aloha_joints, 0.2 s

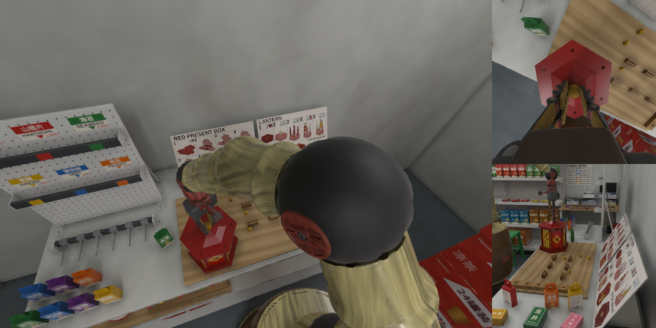R joints -37 -2 33 104 0 45 -5, 405 284 237, 0 0 -100, 66 -75 0, 24. Torso joints 256. Camera 53 186 945, 66 -7 -75, -11 -99 0
[-0.645, -0.030, 0.570, 1.818, 0.003, 0.778, -0.080, 0.18, 0.256]

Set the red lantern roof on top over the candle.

[-0.644, -0.025, 0.576, 1.819, 0.003, 0.767, -0.081, 0.11, 0.256]
